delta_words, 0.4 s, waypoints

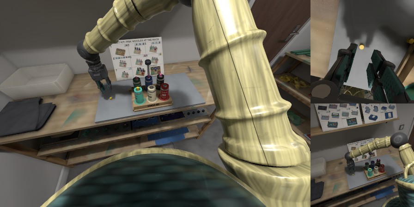R -308 438 497, 0 100 0, 98 0 22, 32. Camera 1378, 0 76 65, 100 0 0

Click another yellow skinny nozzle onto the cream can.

R left 5 down 52 away 1 tipaway 1
